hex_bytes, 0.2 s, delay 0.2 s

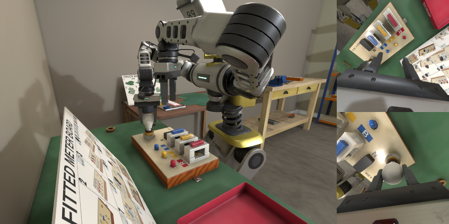R -97 256 711, 0 100 1, -99 0 -11, 51. L 0 123 549, 1 100 0, -41 0 -91, 55. Base. Camera 1183, 0 29 96, 100 2 0

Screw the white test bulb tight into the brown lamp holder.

8007FF8007F17FBD54919800800800800800800805800800800
